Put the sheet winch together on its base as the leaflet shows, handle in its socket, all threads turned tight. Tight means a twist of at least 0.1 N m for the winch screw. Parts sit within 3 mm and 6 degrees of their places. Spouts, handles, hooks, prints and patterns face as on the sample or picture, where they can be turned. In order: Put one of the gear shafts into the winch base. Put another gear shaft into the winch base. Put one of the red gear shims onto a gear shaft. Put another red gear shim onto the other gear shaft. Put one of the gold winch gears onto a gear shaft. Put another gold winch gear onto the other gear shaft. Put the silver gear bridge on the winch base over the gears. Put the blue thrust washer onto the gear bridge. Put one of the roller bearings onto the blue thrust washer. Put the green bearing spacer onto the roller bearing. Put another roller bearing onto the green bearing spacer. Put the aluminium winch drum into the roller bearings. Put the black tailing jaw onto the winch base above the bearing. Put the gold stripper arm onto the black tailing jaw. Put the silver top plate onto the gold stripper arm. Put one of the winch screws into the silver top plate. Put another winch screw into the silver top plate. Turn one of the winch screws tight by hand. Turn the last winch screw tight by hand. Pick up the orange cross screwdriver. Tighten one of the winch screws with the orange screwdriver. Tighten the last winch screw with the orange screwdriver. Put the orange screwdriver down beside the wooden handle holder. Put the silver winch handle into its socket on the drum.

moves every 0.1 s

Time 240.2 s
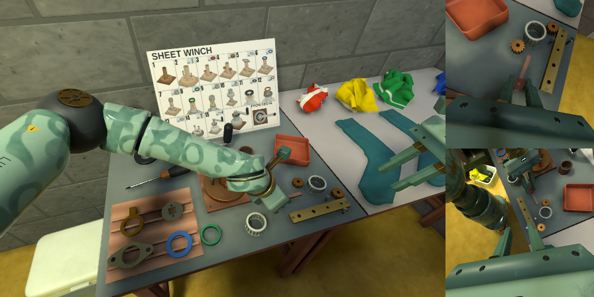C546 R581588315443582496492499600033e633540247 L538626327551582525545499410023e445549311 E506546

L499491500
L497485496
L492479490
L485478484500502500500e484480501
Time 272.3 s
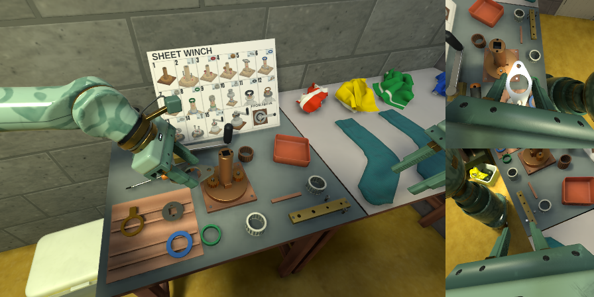C546 R589588314443582496493500600041e634539245 L486591322560580502506498400052e387535293 E506546

L534481532
L532486530
L525496525
L517505518
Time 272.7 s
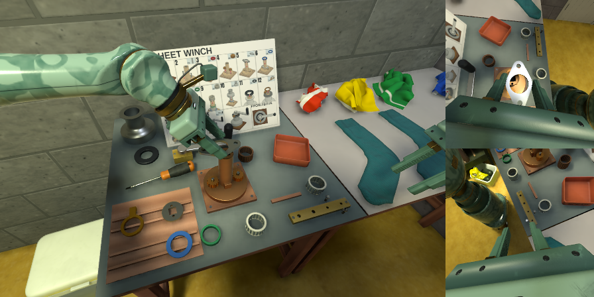C546 R589588314443582496493500600041e634539245 L499585333560580502506498400052e401534303 E506546

L509511510
L503513504
L499509500
hold
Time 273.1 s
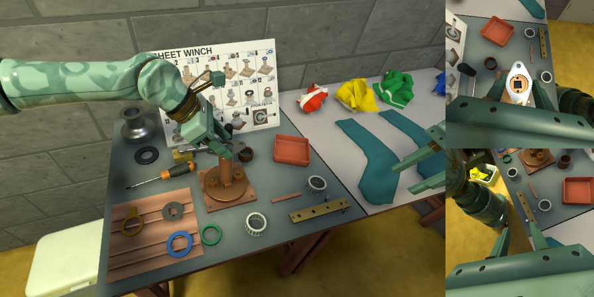C546 R589588314443582496493500600041e634539245 L503590337561579503507498400052e405536305 E506546

hold
hold
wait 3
L500502500
L500505500
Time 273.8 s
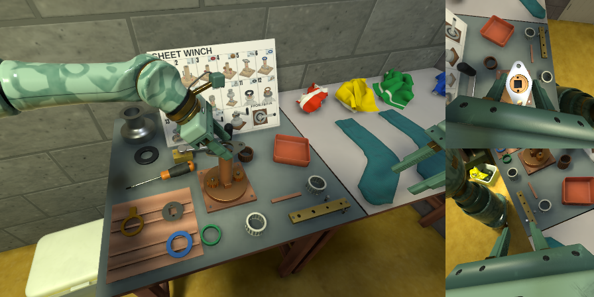C546 R589588314443582496493500600041e634539245 L502590337561579503507498400052e405537305 E506546

L500507500501500500500
L500508500
L500510499
L500512499e502503501
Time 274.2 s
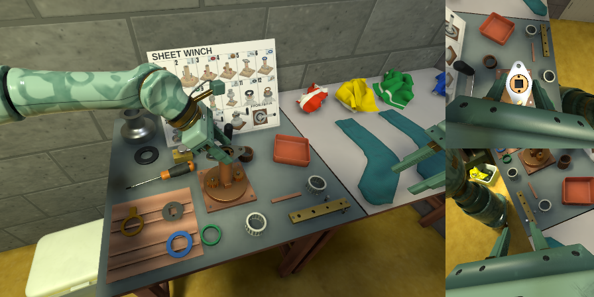C546 R589588314443582496493500600041e634539245 L502594337561579503507499400052e405538305 E506546

L500518500
L500524500
L500529499
L500529499
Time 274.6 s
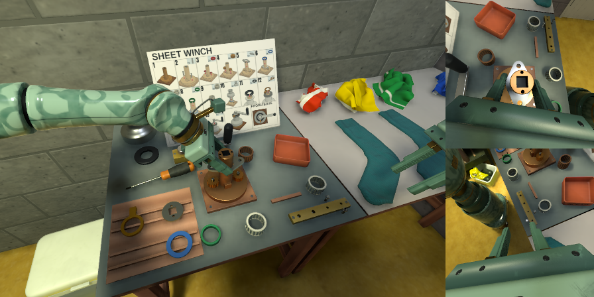C546 R589588314443582496493500600041e634539245 L503606337561580503507499400052e406543305 E506546

L499527500
L499525499
L500519499
L500512500
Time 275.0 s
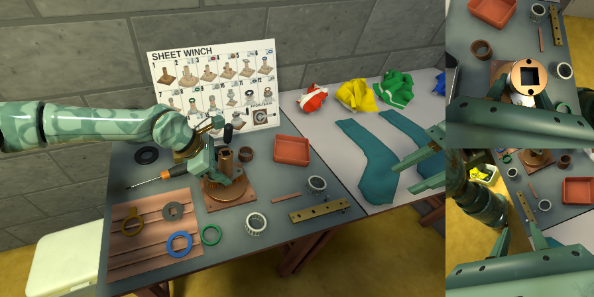C546 R589588314443582496493500600041e634539245 L503616337561579503507499400052e407549305 E506546

L500507500
L500505499
L499503499
hold
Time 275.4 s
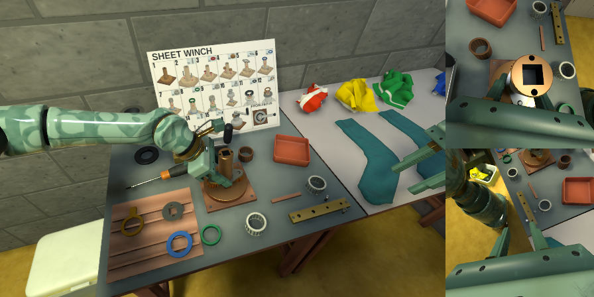C546 R589588314443582496493500600041e634539245 L503617338561579503507499400052e408551305 E506546

hold
L500499500
hold
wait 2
L500500499500500499510
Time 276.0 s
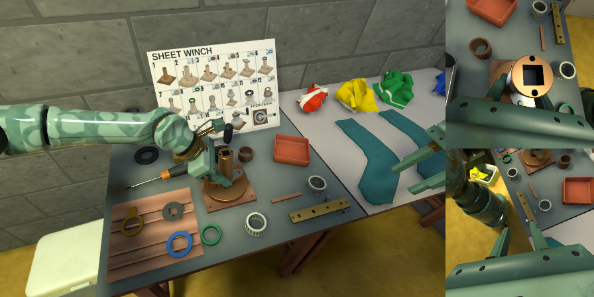C546 R589588314443582496493500600041e634539245 L503617338561579503507499400052e408551305 E506546

hold
L500500499500500500500
L500499500
L499498500
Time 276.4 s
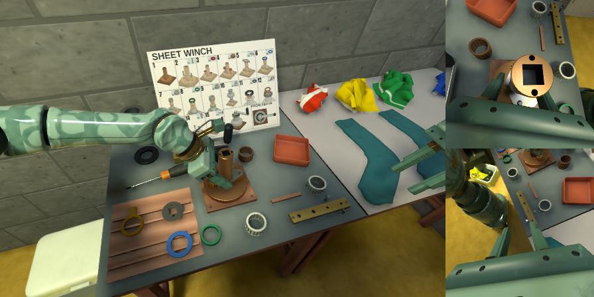C546 R589588314443582496493500600041e634539245 L503617338561579503507499400062e408551305 E506546

L495495499
L491490498
L486485497500501501500
L480484495500503501512
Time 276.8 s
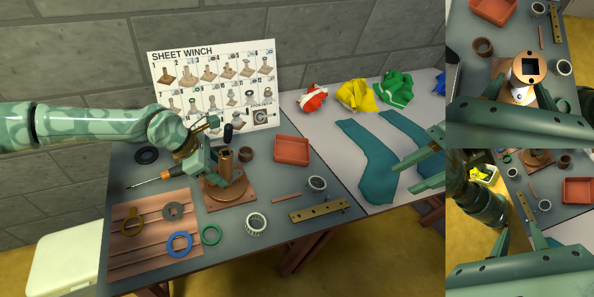C546 R589588314443582496493500600041e634539245 L499613337561580503506499400062e404548304 E506546

L474489489500508500500
L470495483500512500500
L469500476500515500500
L471503469500517500500
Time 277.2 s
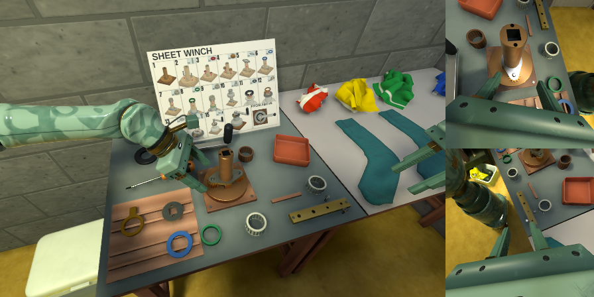C546 R589588314443582496493500600041e634539245 L487611330560580494491499400074e394547298 E506546

L475503464499518500500
L478503461499518500500
L480502459500518500500
L482502458500517500500
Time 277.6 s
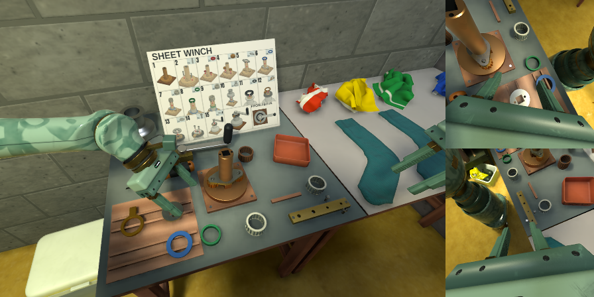C546 R589588314443582496493500600041e634539245 L477612314557579478465500406074e385547291 E506546

L483503459499516500500
L486506464499515500500e492498492
L493511472500511500500
L499514481500507501500
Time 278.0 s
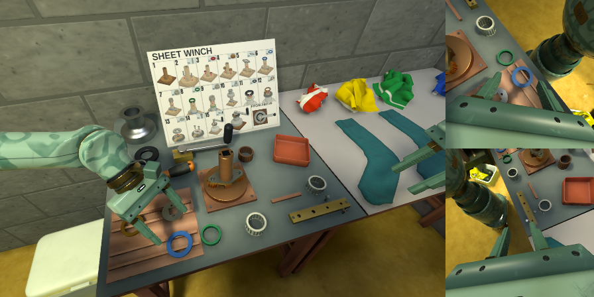C546 R589588314443582496493500600041e634539245 L471614299552579467447500415074e381547287 E506546

L503514489
L503510494
hold
L501501499
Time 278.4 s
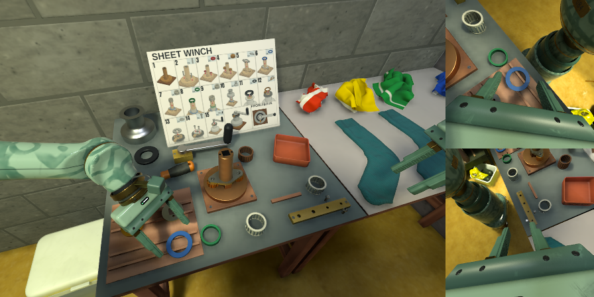C546 R589588314443582496493500600041e634539245 L472619296550579466444499417074e383549288 E506546

hold
hold
hold
L502503499
